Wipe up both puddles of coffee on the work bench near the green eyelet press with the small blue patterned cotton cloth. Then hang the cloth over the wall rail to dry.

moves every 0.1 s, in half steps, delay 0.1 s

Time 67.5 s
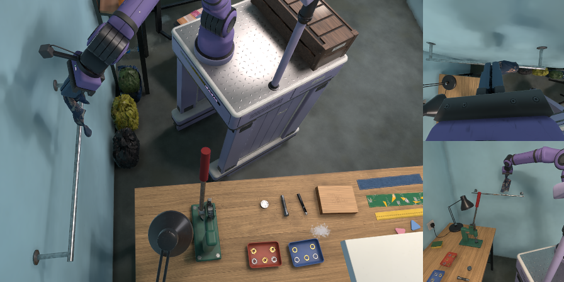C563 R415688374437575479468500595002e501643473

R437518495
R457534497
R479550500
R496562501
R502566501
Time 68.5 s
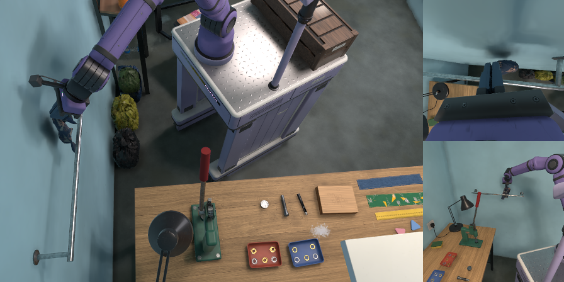C563 R404719372437574479468500595002e494649464

R512562502
R522554503
R536536507
R546518508500502500500
R552510508
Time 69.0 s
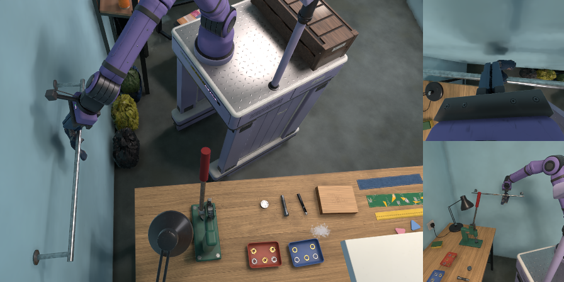C563 R410731373437574479468500595002e495650461

R553510506
R544516506
R534524505
R525530506
R520532504
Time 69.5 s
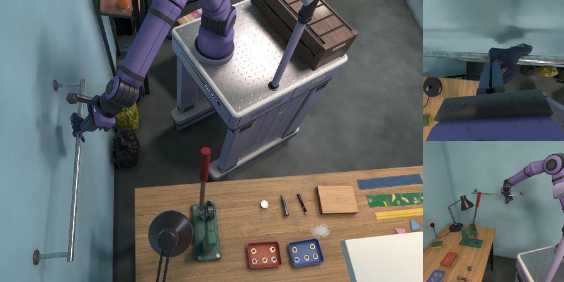C563 R422738374436574479469500595002e503648461

R514528502
R510522503
R505512504
R502502501
R502498501
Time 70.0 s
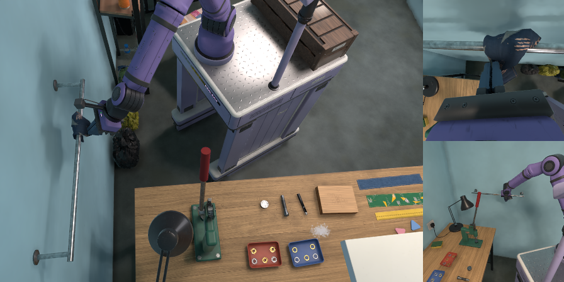C563 R424743374436574479469500595002e504649459

hold
hold
hold
hold
hold
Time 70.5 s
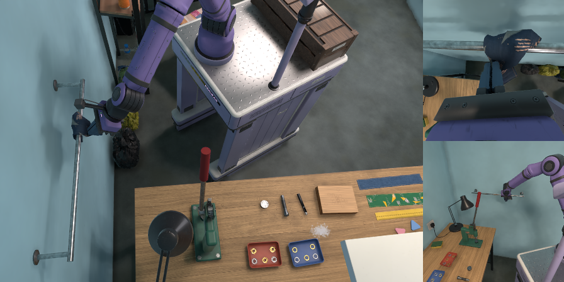C563 R424743374436574479469500595002e504649459

hold
hold
hold
hold
hold
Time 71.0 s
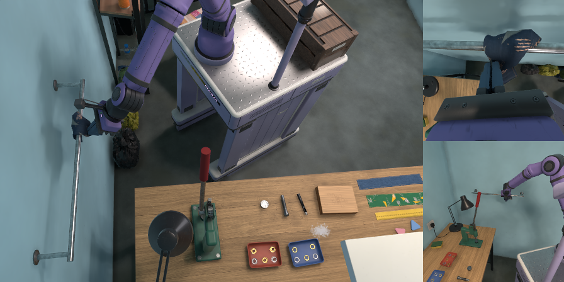C563 R424743374436574479469500595002e504649459

hold
hold
hold
hold
R501498503500500500519
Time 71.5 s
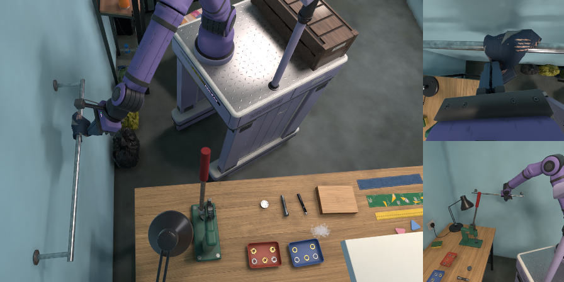C563 R424743374436574479469500595002e504649459

hold
hold
hold
R502496501500500500521
hold
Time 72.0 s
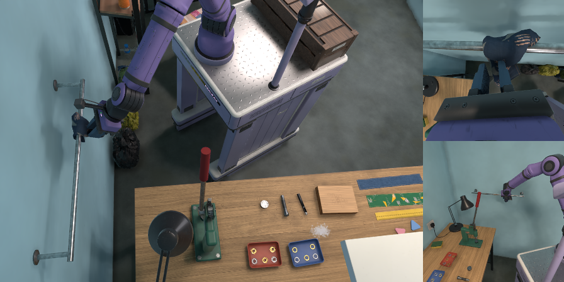C563 R424743374437575480469500595042e504649459

R501498503
hold
R503496503498500499505
R510488503
R518478508500500500511
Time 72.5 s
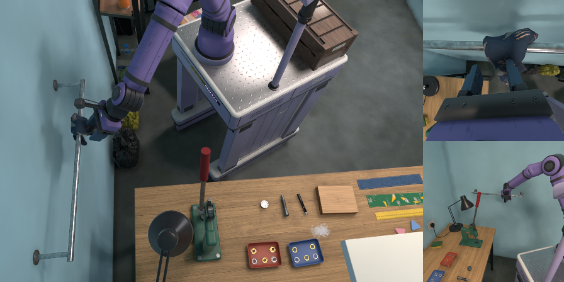C563 R424742375437575479469501595047e504649460

R532466512
R540458519499500502510
R549454524
R556452528500500500508
R559452533
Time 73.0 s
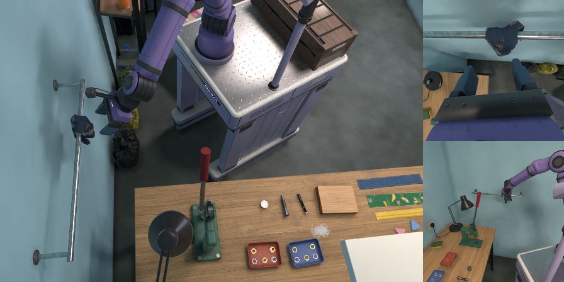C563 R436731380436574479469500595076e511642470

R561452534500500500506
R557456533
R548464528
R534474519
R517486512
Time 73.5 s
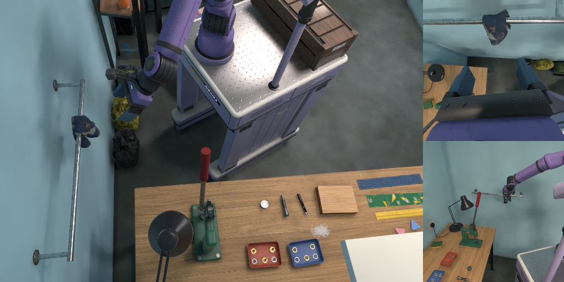C563 R448722387436574479469500595082e518636481

R508494507
R503496503500500500503
hold
hold
R504498501
